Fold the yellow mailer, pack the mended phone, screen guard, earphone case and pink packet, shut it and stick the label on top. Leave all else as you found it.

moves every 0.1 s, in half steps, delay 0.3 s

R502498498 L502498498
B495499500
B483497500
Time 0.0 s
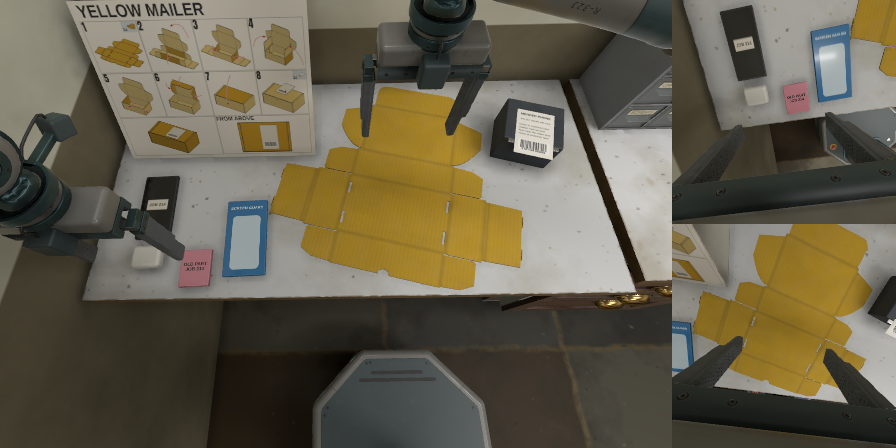C568 R527612337500600500600500501128e607551308 L418623288500600500600500501128e394580210

B468493500
B455490499
B448489499
B447489499
B453490500
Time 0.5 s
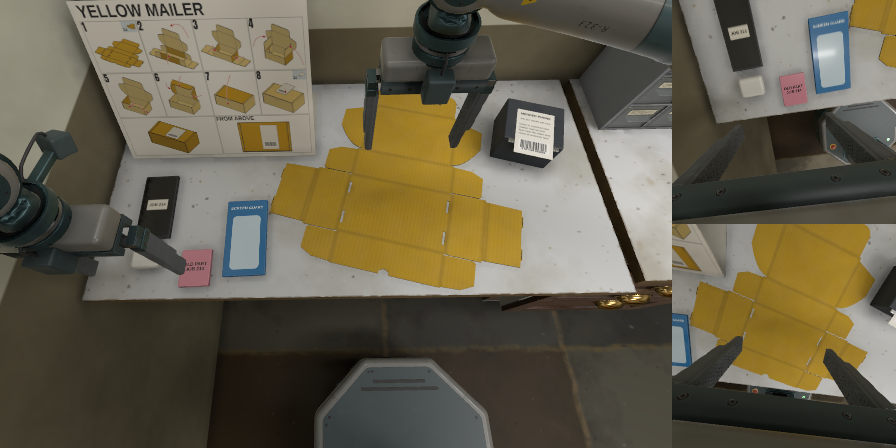C568 R529613328500600499600500501128e609551301 L420624279500600499600500501128e396580202

B464493500
B479496500
hold
hold
hold
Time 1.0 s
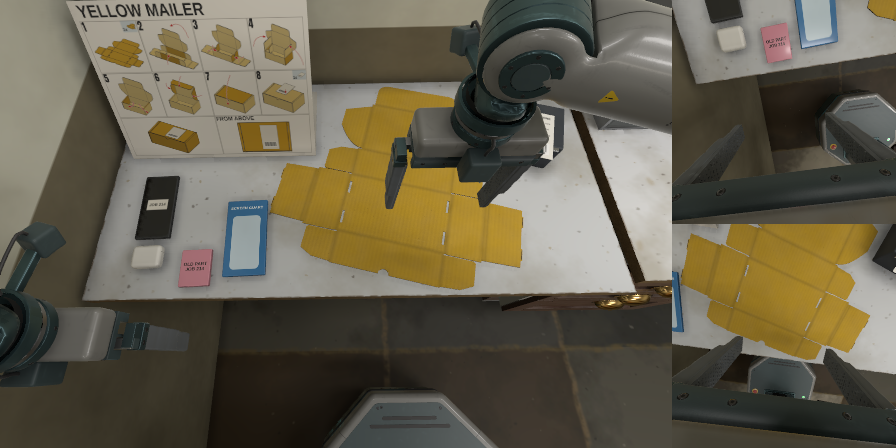C568 R535612303500600500600500500128e614551276 L426623255500600500600500500128e401580178

hold
hold
hold
hold
hold
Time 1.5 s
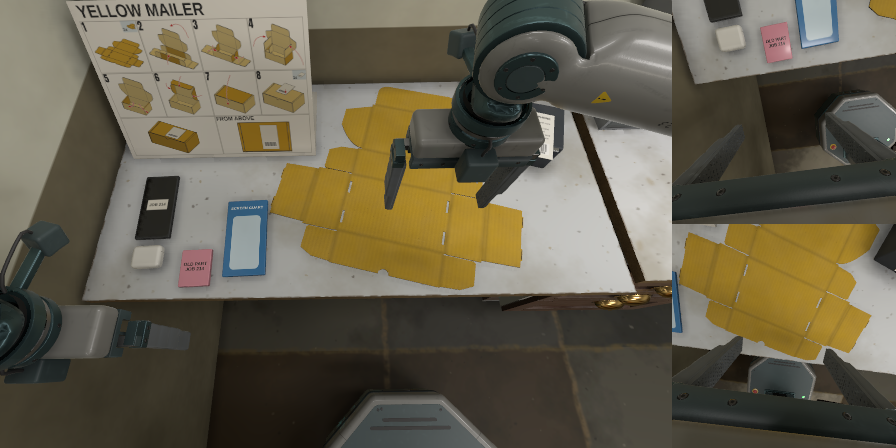C568 R535613303500600500600500500128e615551274 L426623255500600500600500500128e402580176

hold
hold
hold
hold
hold
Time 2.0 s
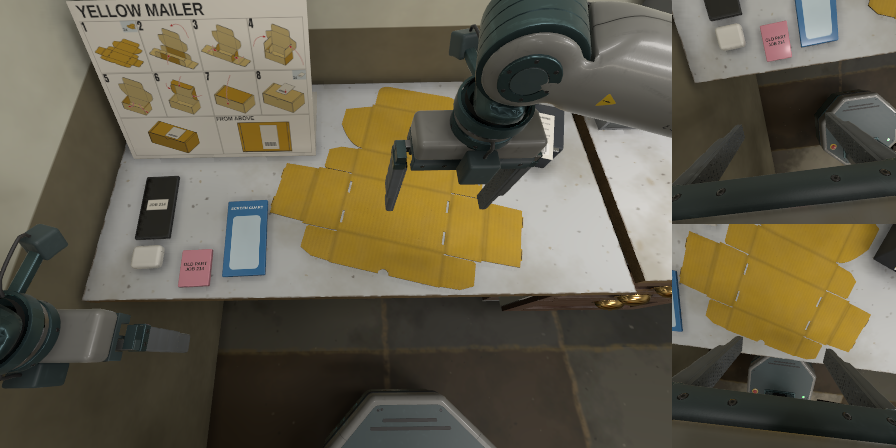C568 R535612303500600500600500500128e615551274 L426623254500600500600500500128e402580176

hold
hold
R498500494498502502500
R495500488496504504500
R489500483493508509500e500502500
R484502479491510511500e504500500
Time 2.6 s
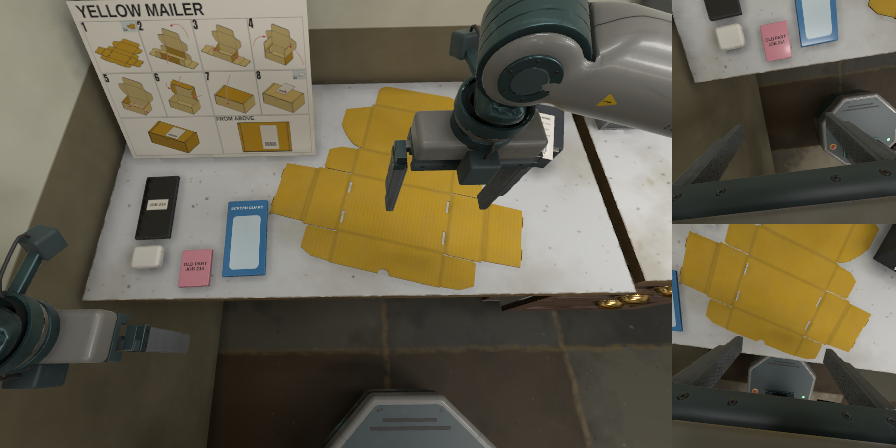C568 R535612303500600500600500500128e615551274 L426623254500600500600500500128e402580176

R478502474487514515500e506502500
R473502468483518517500e508506497
R467500460480522522500e510510497
R461496457476524524500e510508497
R456492451472528526500e514514495
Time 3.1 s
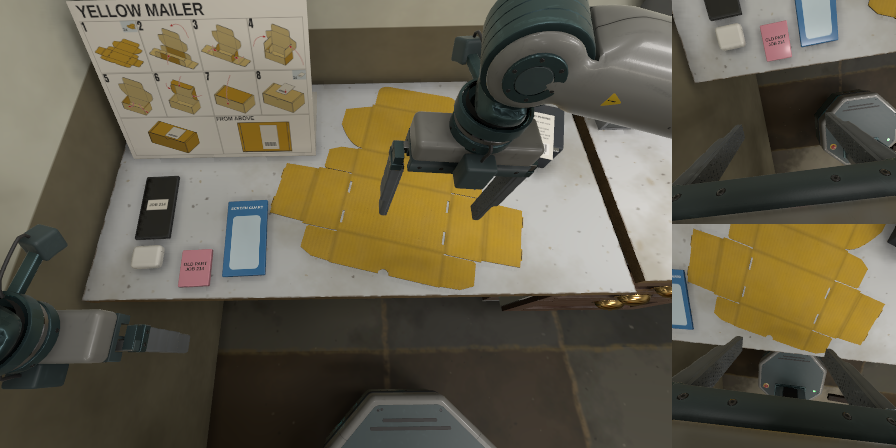C568 R532613299494600494600506494128e616552274 L426623254500600500600500500128e402580176

R452486450468532527500e516512495
R448480446464538529500e518514495
R442472446458542529500e519516492
R440462447452546532500e521516492
R438452449446550532500e523516492
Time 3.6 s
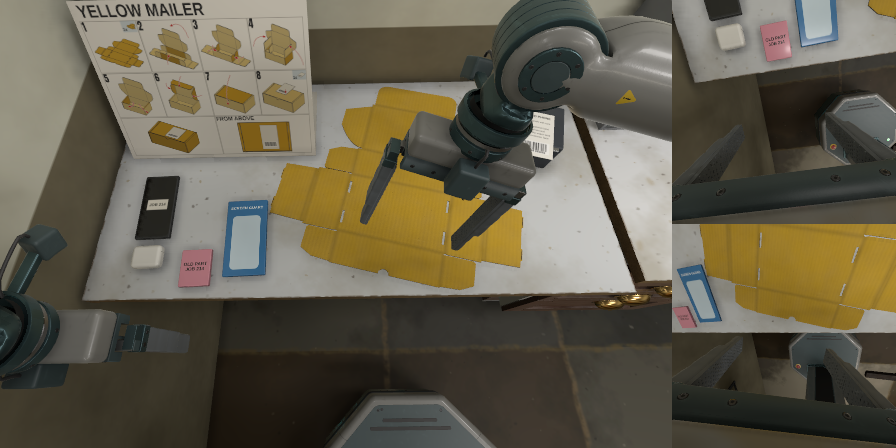C568 R523612291475595480595519473128e619554273 L426623254500600500600500500128e402580176

R436440455440554533500e527516492
R437428463434556531500e527518490
R438416473428560530500e527520490
R443406486422562530500e529522488
R448398502416564529500e531524486
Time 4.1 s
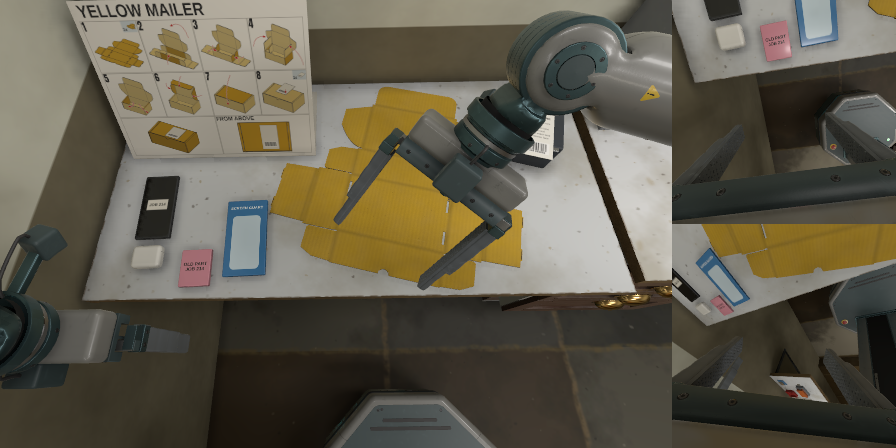C568 R511604281448577463575521438128e624556272 L426623254500600500600500500128e402580176

R455392520410566527500e533524485
R465390539402566526500e533522485
R475390560396566526500e535524483
R486394581390566527500e535526481
R502402600384566525500e534530479
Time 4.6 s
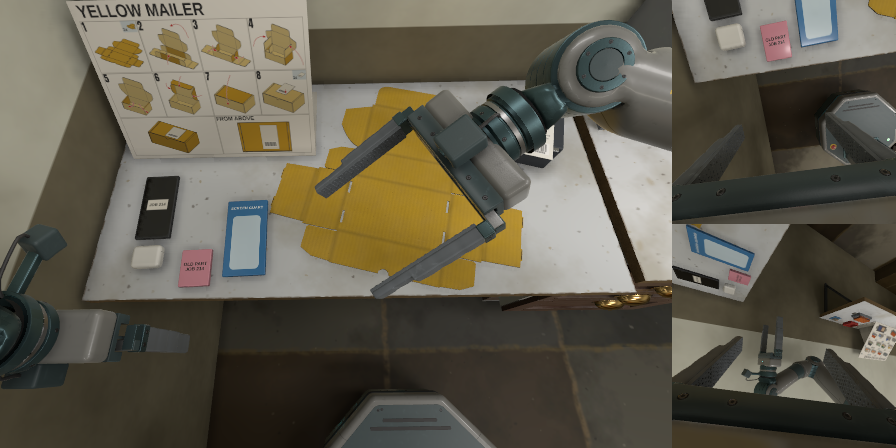C568 R500586280419542460539488409128e630559270 L426623254500600500600500500128e402580176

R515412617376564526500e534530477
R530428630370560526500e534530477
R543444637366556528500e532532475
R555464640360552533500e530536474
R563480634356548537500e526540472
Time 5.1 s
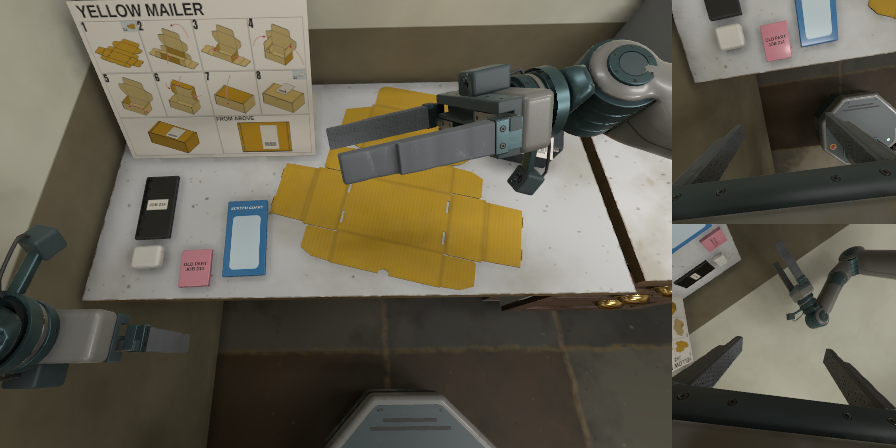C568 R498566298401503484508426434128e637563267 L426623254500600500600500500128e402580176

R568496625353542542500e522546468
R569512613349534548500
R568522597348526556500
R566532581348520562500
R561538563349514570500
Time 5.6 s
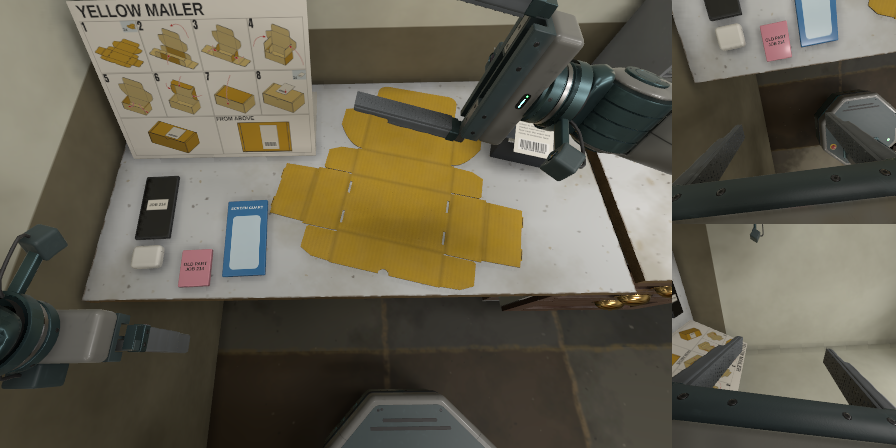C568 R508560325404485525520404520128e644569262 L426623254500600500600500500128e402580176

R556546550349510574500
R551552534350506578500
R544558523352504580500
R537564511356500579500
R526572500359498573500
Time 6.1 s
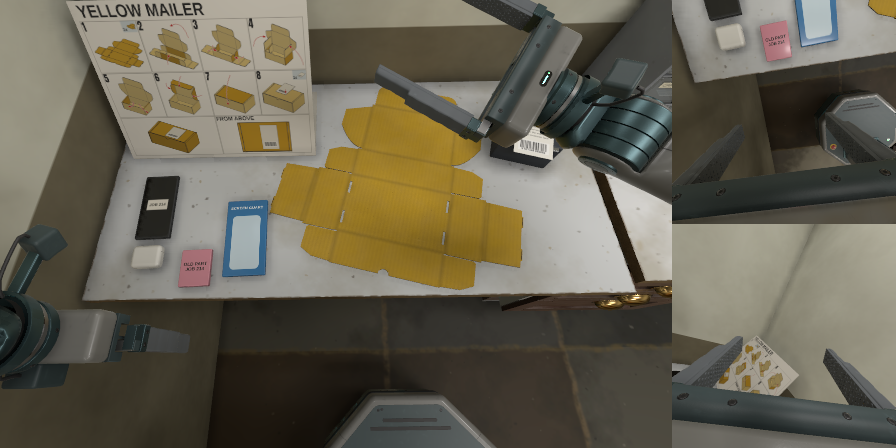C568 R520568340416487552554483583128e645580254 L426623254500600500600500500128e402580176

R511580487360496563500
R492588473365492545500
R475594458379486519500
R470594450401482492500e495452544
R480590449423480468500e499426560
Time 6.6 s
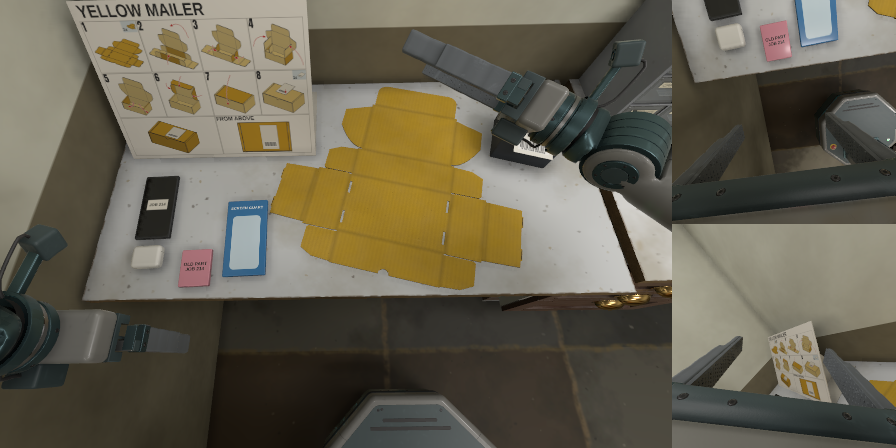C568 R526580342419500559540574555128e644591247 L426623254500600500600500500128e402580176

R500584454444480452500e499412568
R523576462457480443500e499404566
R544568469465482441500e497404562
R558556475471486440500e497402558
R573546480475488442500e496404552
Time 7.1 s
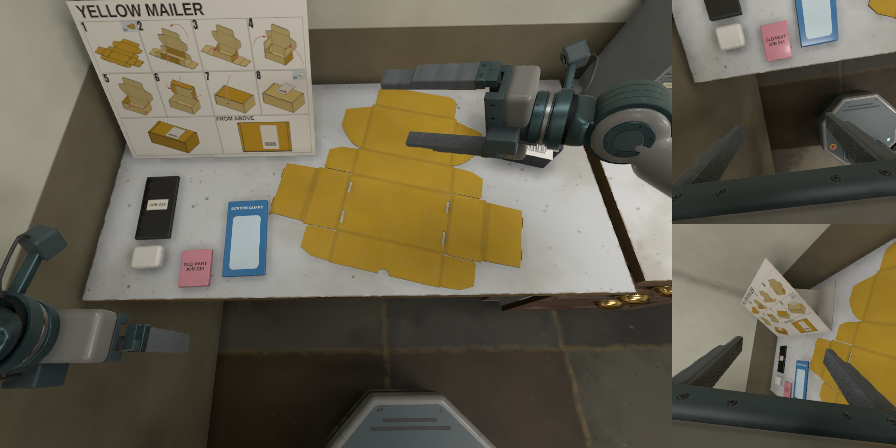C568 R521600333417542537544590498128e643583253 L426623254500600500600500500128e402580176

R583536486478492444500e496408546
R593526489480494445500e495412541
R598516490480498447500e495416535
R600506492482498451500e494420531
R598498494482500455500e494428525
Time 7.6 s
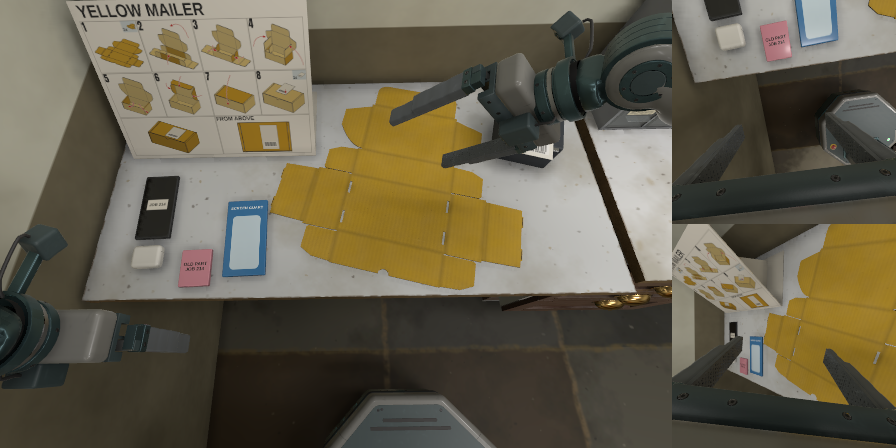C568 R533611329438576520575565488128e643565264 L426623254500600500600500500128e402580176

R596492495485502459500e494432523
R592488495487504461500e493438519
R586484495489504465500e495438516
R580480496489504467500
R574480496490504471500
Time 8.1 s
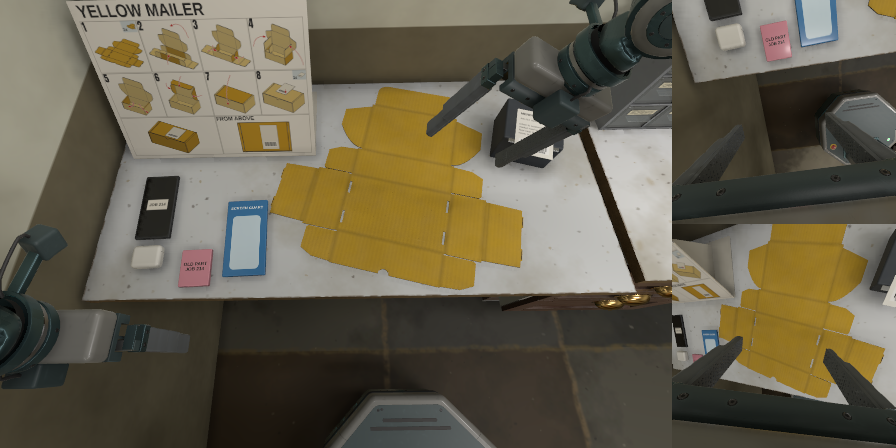C568 R550612328462592510590539483128e644550269 L426623254500600500600500500128e402580176

R564480495492504475500
R554480496494504480500
R544484495495504484500e498472504
R536486497495504488500
R526488498497502492500
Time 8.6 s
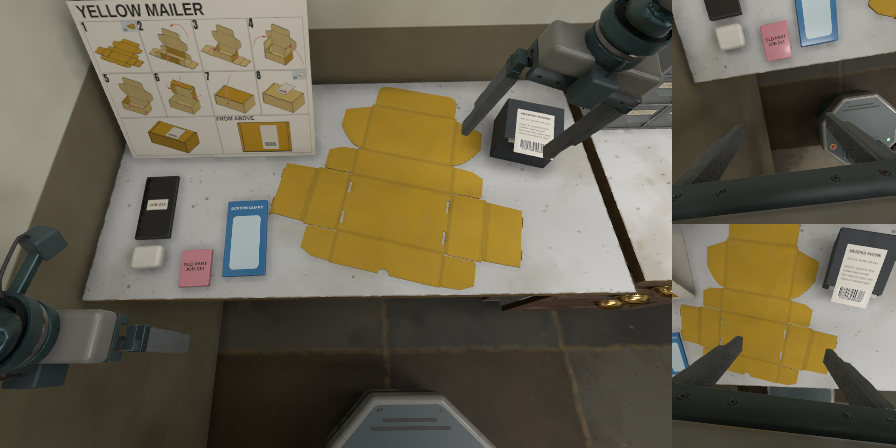C568 R566609328484599504596516478128e644540272 L426623254500600500600500500128e402580176

hold
hold
R504498498500500498500
hold
hold
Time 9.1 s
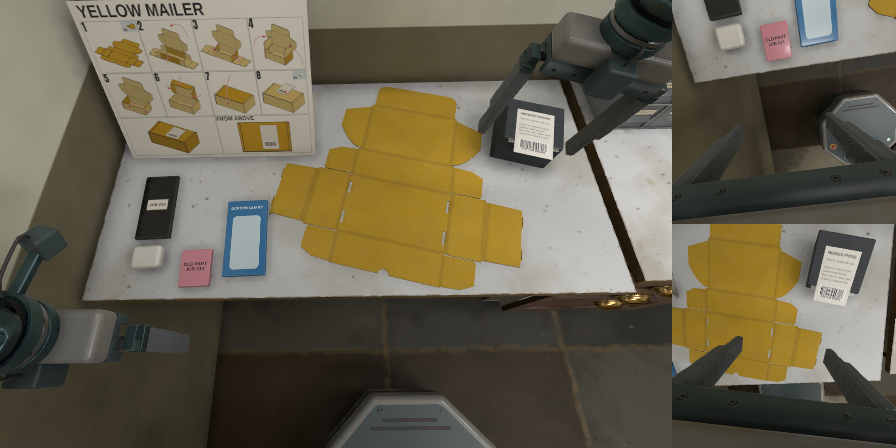C568 R572607328491600502597509476128e644535272 L426623254500600500600500500128e402580176

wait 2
R502496496
R504496496
hold
R504496496
hold
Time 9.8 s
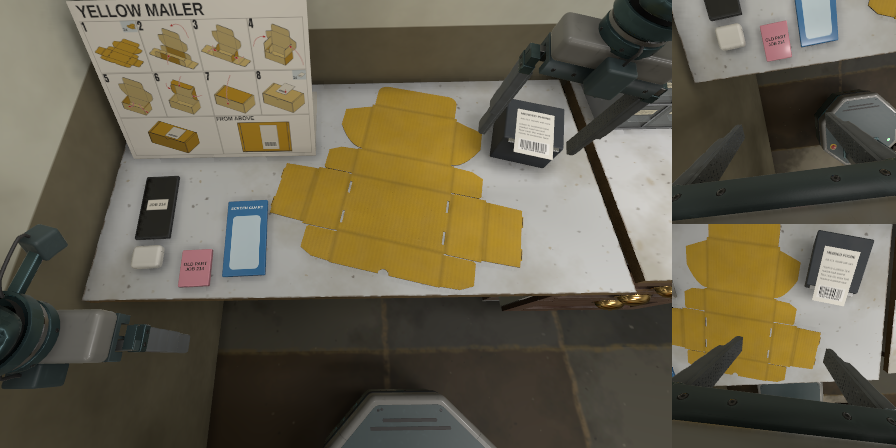C568 R572607328492600502597508476128e644535272 L426623254500600500600500500128e402580176

hold
hold
R504512502500500500470 L527494534500502500492e492480547
R504524506500500500460 L551492568500506498484e489464587
R505536512500500500460 L572488597500508498500e493456621
R505540516500500502460 L579488608500508496492e504460632
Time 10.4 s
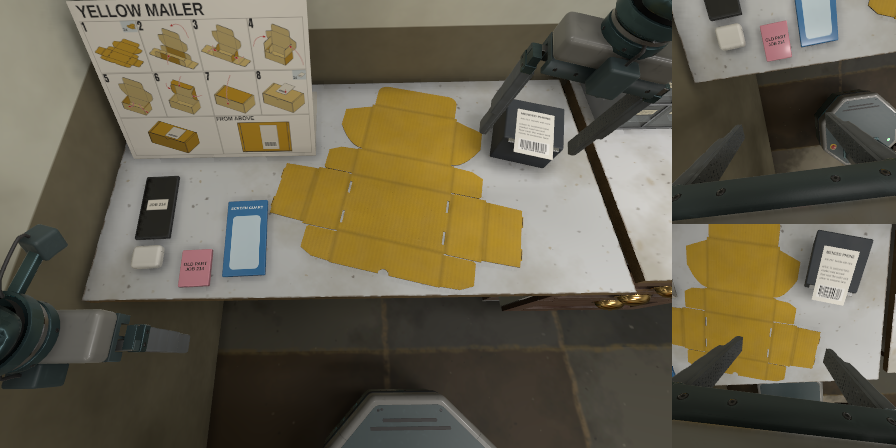C568 R572606327492600502597508476128e644535272 L426623254500600500600500500128e402580176

R508540523500500502465 L581488612502508496500e516466633
R510534529 L583488612502508496492e524468633
R510522523 L583486610502510496500e534470632
R507510513502500500500 L583486612502510496492e546476629
L583486614502510496500e558486626
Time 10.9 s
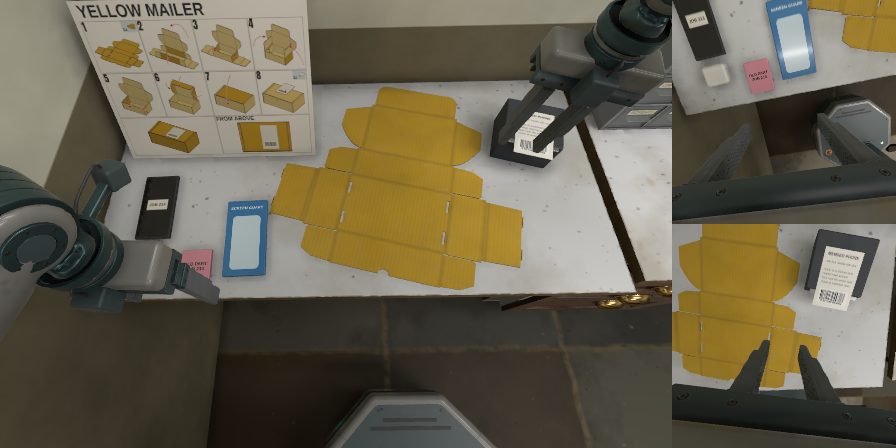C568 R573614331491600501597509476045e643538272 L439622273502600499600498496096e401573196

L583486614502508498492e564484623
L583486614502508498500e574488621
R502498498 L583486614502508498492e583492616
R502498498 L583486612502510498500
L583486612502510498492
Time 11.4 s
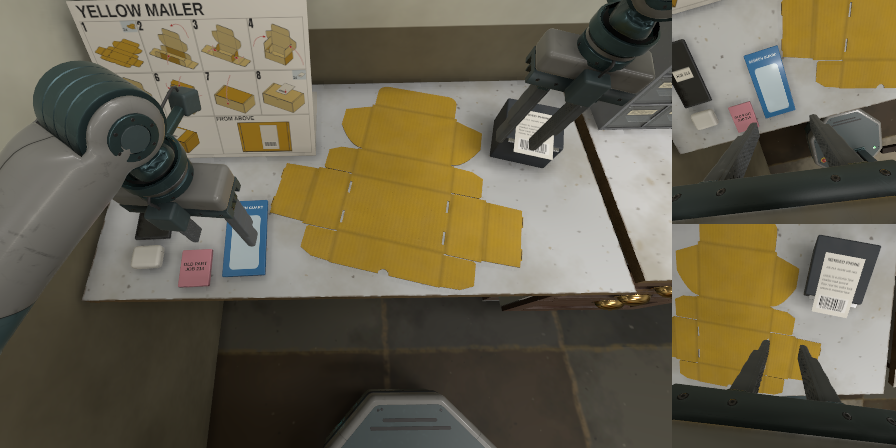C568 R574616333491600502597509476045e641540273 L455620296504600498599496489080e410569221

L583486612502510498500
L583488612502508498492
L583488612502508498500
L585488612502508498492
L583488612504508498500
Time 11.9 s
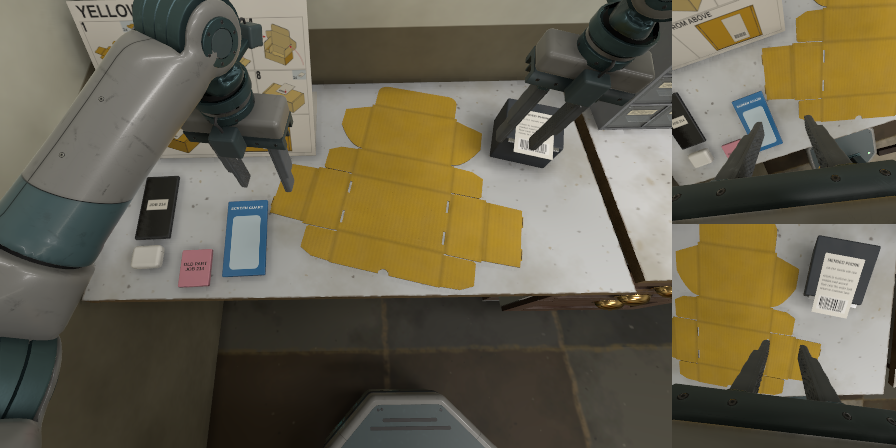C568 R574616334491600502597509476045e641540273 L471618318506600498598494483056e427567243

L583488610504508498497
L578490604502508498500
L574492601
L558494576
L536496545
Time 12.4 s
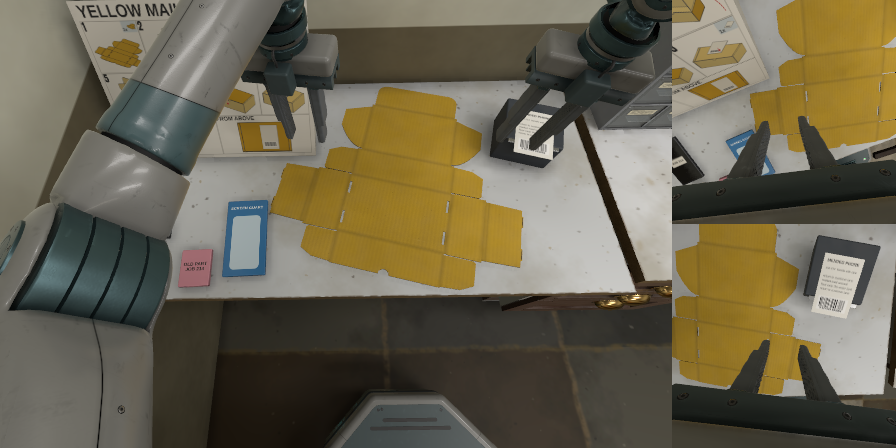C568 R574616334491600502597509476045e641540273 L487617341508600497597492478045e450561261

hold
hold
hold
hold
hold
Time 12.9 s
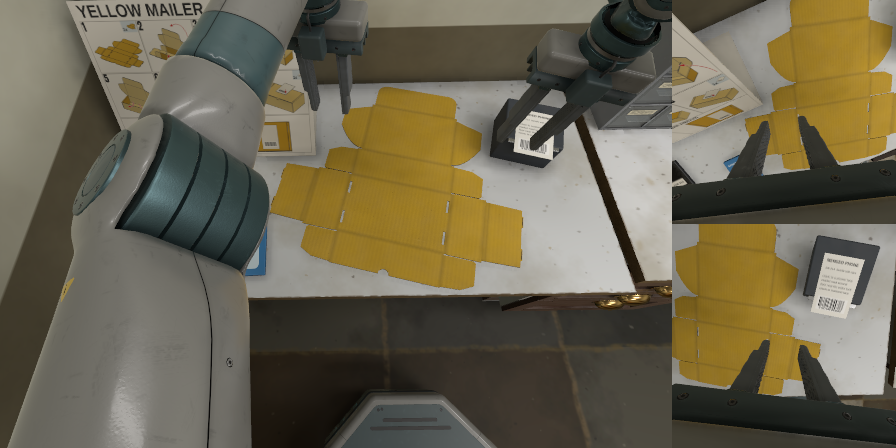C568 R574616334491600502597509476045e641540273 L496616353508600497597491476045e470551271

hold
L502498494
L501496492
L501496490
L501496492
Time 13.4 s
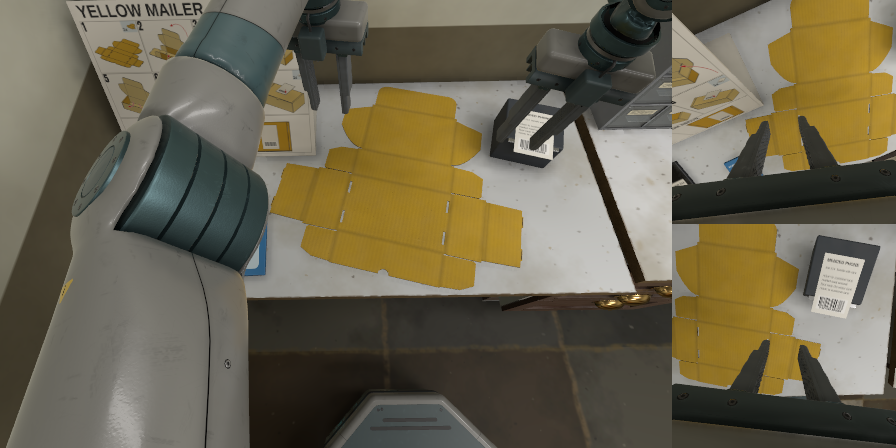C568 R574616334491600502597509476045e641540273 L496616354508600498597491476045e470551271

L502496494
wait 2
R500500498 L502498496
R500508498e490512503 L502508496e508502503
R500522498e490526503 L500520496e508516503
R500538498e492542503 L500538496e508534503
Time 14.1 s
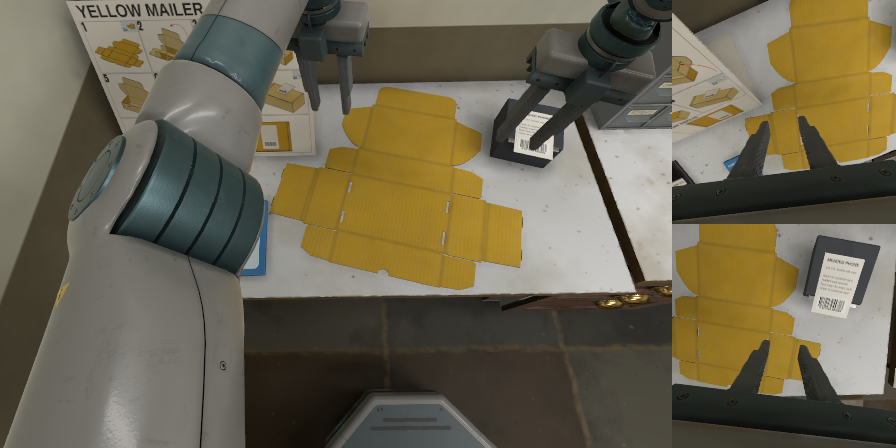C568 R574616334491600502597509476045e641540273 L496616353508600498597491476045e470552271

R500552498e492558501 L500552496e510550503
R502566498e492568501 L500566496e514560503
R502574498e490574501 L500574496e514564503
R502572496e490574501 L502572496e516564503
R500566496e492570501 L502566496e514562503
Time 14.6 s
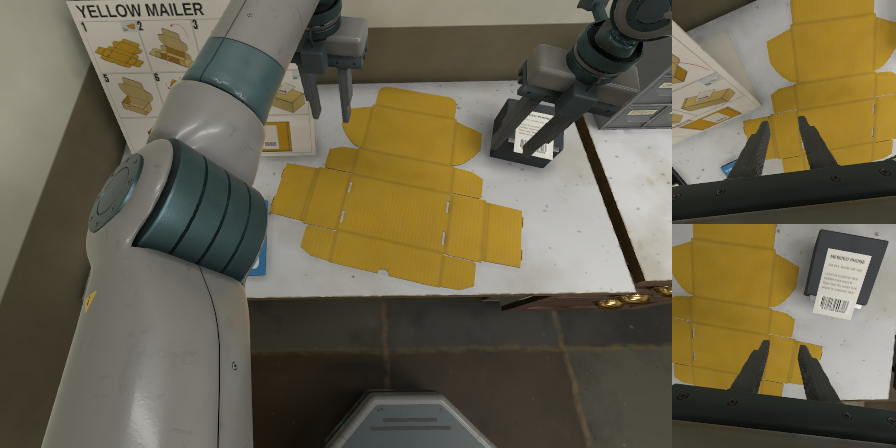C568 R574621334491600502597509476045e641545273 L496621353508600498597491476045e469556271

R500562496e492568501 L502562496e512560503
R500562498e492566501 L500562496e512558503
R500562498e492566501 L500560496e512558503
R500560498e492566503 L500558496e510558503
R500560498e492566501 L502558496e512558503
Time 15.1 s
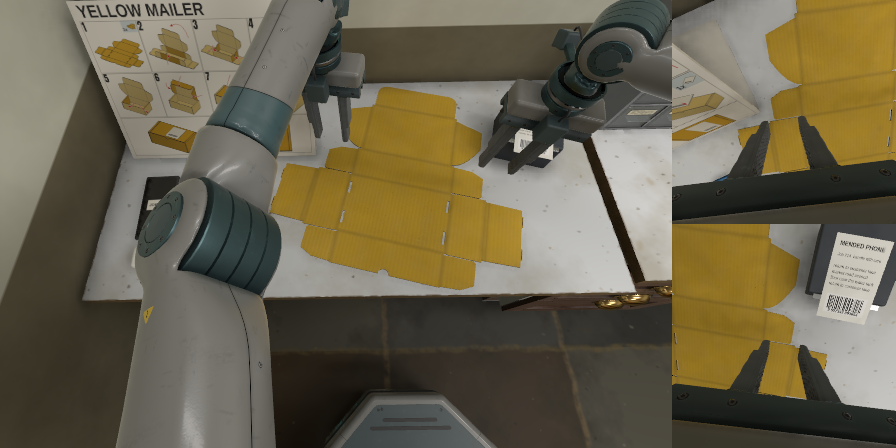C568 R574637333491600502597509476045e641558272 L496637353508600498597491476045e470570271

R500558498e492566501 L502558496e510558503
R500554498e492562503 L500552496e510556503
R502542498e494552502 L500542496e508548503
R502526498 L500524496
hold
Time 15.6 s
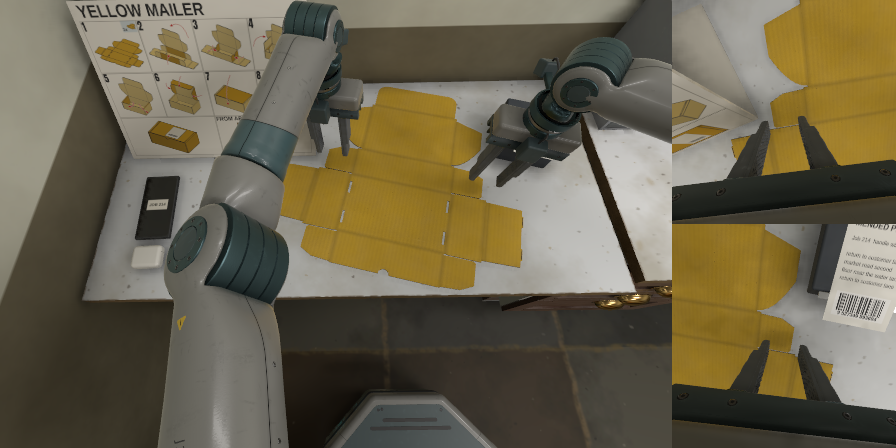C568 R574649334491600502597509476045e641571273 L496649353508600498597491476045e470582271

hold
hold
hold
hold
R500498498
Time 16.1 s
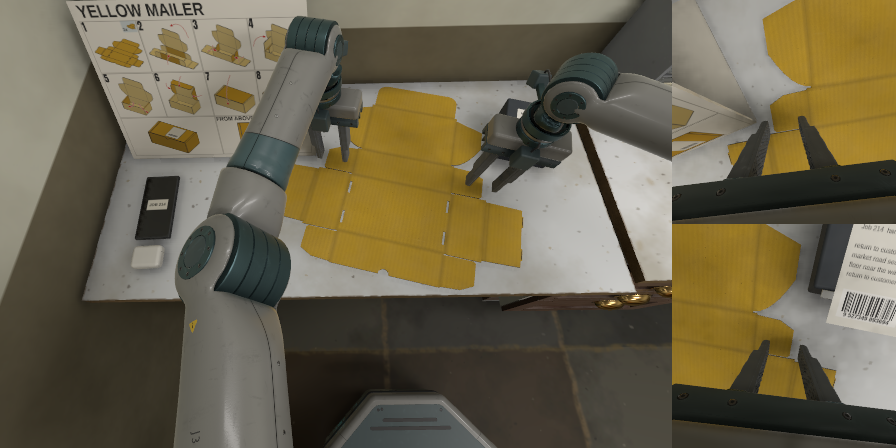C568 R574653334491600502597509476045e641577273 L496653353508600498597491476045e469589271

hold
R498504496 L500504496
R498512496 L500514498
R496520498 L500522498
R496524498 L502526498502502500500
R496524498 L502526498
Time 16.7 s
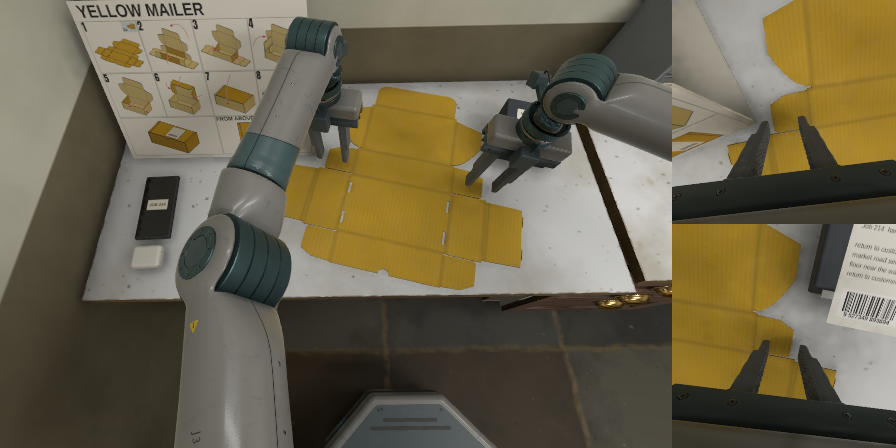C568 R574654334491600502597509476045e641577273 L496653353508600498597491476045e469589271

R496524496 L500526498
R496518498 L500520498
R498510498
hold
hold
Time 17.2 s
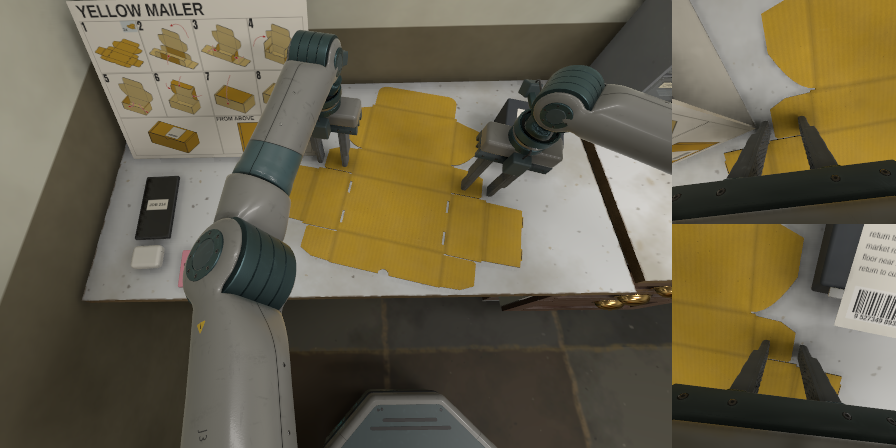C568 R573659333491600502597509476045e640580272 L496658353508600498596491475045e470591271

R496504498 L502506496
R494502498500500500500 L506504496
R488502499 L511502493
R482500501 L517502493
R478494502 L521496490
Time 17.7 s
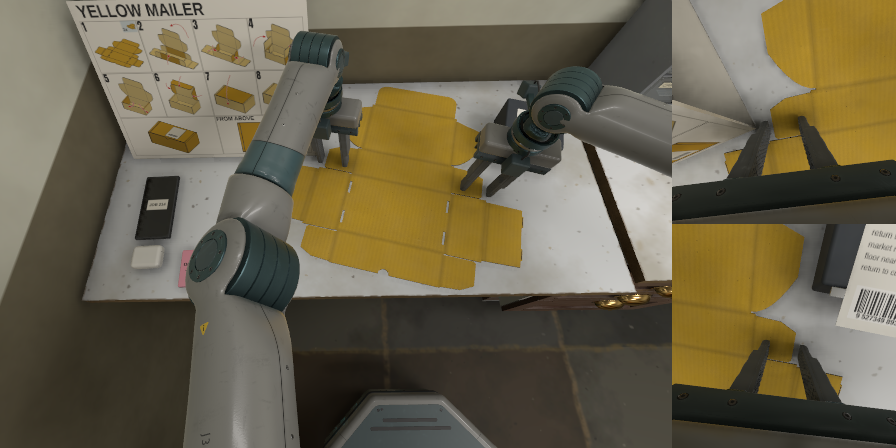C568 R573659333492600502597508476045e639580273 L496659353508600499597492475045e471590271

R478488504 L523490490
R486480505500498502500 L519482488500498498500
R490472507500496502500 L519474486500496498500
R491466509502492504500 L523466484500494496500
R489462511502492504500 L529462482500492496500
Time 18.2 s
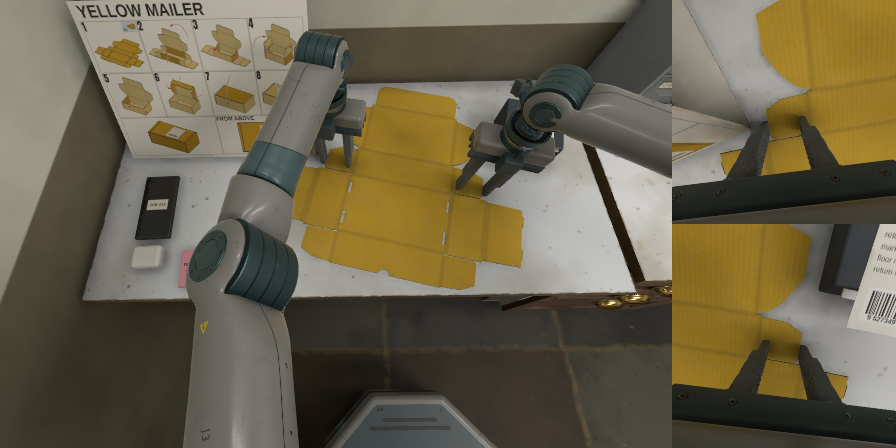C568 R571659334493600502597507476047e636580273 L497658353507600498597493475047e471591271

R481458512502492504500 L535460483
R477460510 L535462485500496494500
R494482502503496510500 L513484493497498488500
R518512495503498516500 L488514499497500482500
R535538491504500520500 L472540502494500478500
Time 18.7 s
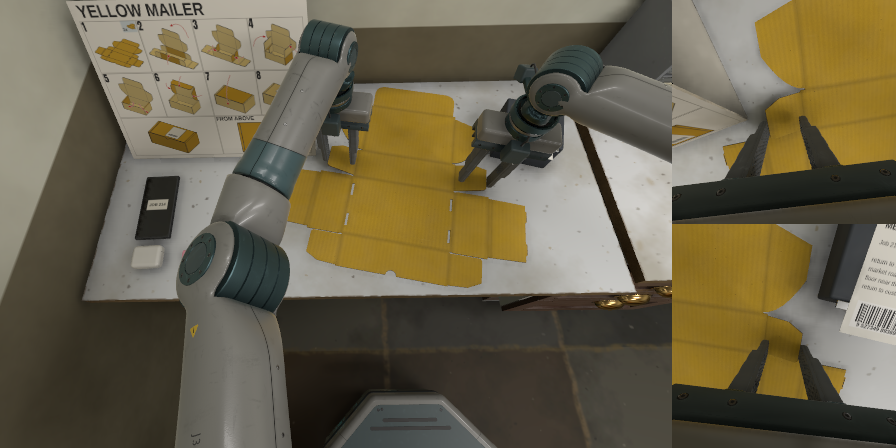C568 R571652336494600501598507480048e635577274 L500652351506600499598494480048e469591270

R537548491504500522500e564538475 L470548504496500480500
R524536494e539526483 L480536502497500486500
R506522496e513518491 L496522496499500492500
R488510499 L511510493
R480502502500500502500 L519502492500500498500
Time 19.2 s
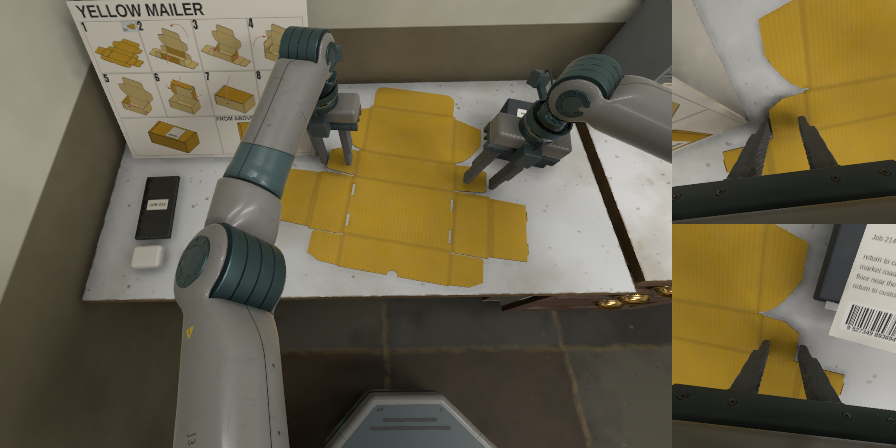C568 R574656336484599503597516481045e642580272 L497656351516599497597484481045e467592270

R478482504502500506500 L521484492500500494500
R478462502503500512500 L523464492499500488500
R478448502503500518500 L523448492497500482500
R470442502504500520500 L531442490496500480500
R462448505504500520500 L541448487496500480500
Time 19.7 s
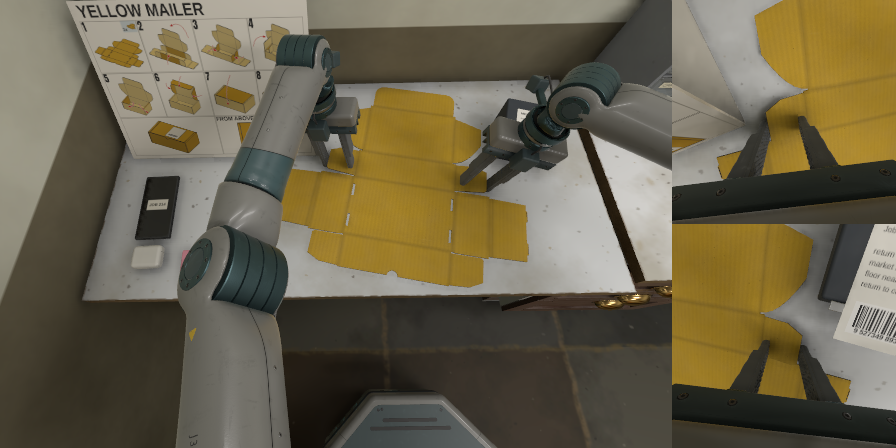C568 R572657336481598504596520481046e643582271 L499657351519598496596480481046e468593269

R454454506503500518500 L545454486497500482500
R448464508503500514500 L551464486497500486500
R446474508 L553472486
R446484508 L555482486
R446490508e447494516 L555490486
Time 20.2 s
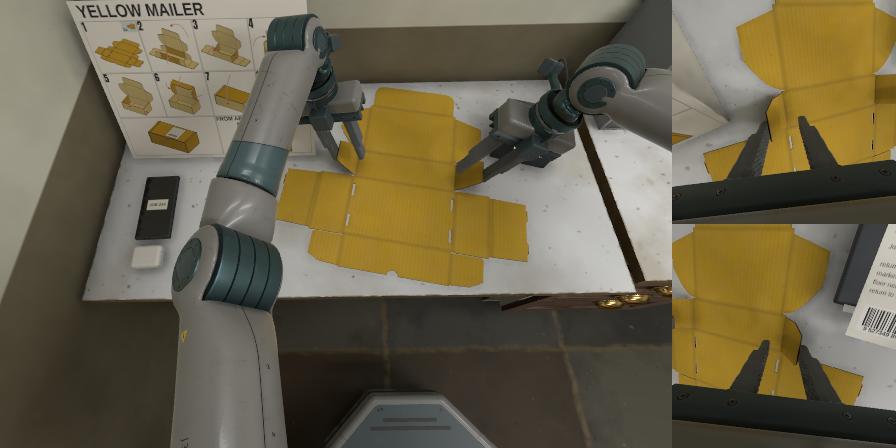C568 R566647337469595506593532481045e645580271 L505647349531595494593469481045e467591270

R446498508e445498514 L553498486
R448504508e447498512 L551506486
R454512508 L547514486
R456518505 L545520488
R462524505 L539524489
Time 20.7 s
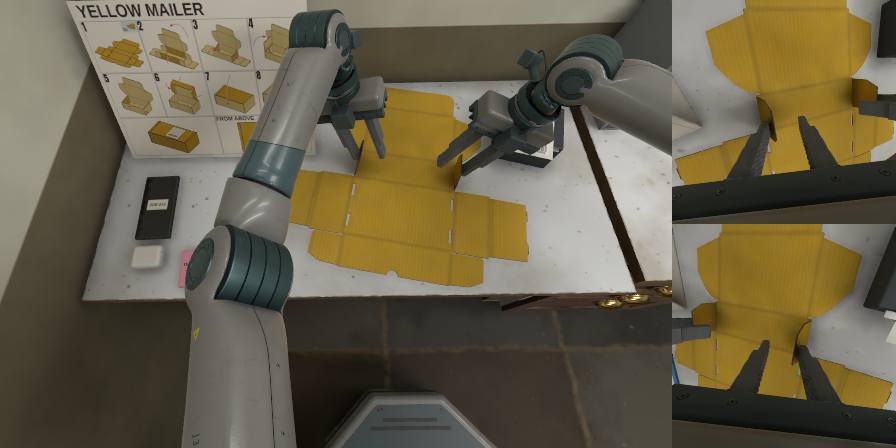C568 R555645339467594506592534482045e638579273 L516645347533594494592466482045e470593270

R466530505 L533530491
R478538502 L523538492
R486544501 L514544495
R496534498 L506534496e512504501
R500520498
